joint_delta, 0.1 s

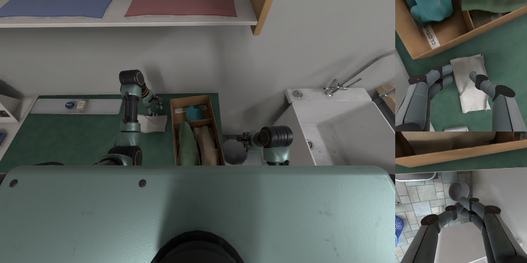R joints -24 4 139 6 -101 4, 325 -232 157, 25 5 -97, 97 0 25, 0, tips 0 -4 145, 12 5 146, -12 4 146. L joints 21 4 89 13 -109 -15, 524 228 140, 2 -15 -99, -95 30 -6, 30, tips 0 24 145, 12 -23 147, -12 -24 147. Torso joints 852. Base. Head 0 66. Camera 112 0 770, 41 0 -91, 0 -100 0

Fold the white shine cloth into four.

R500500500500500500501t500502500i500499500m500499499 L495503504484497398501t500500500i500500500m500500500 B500500500
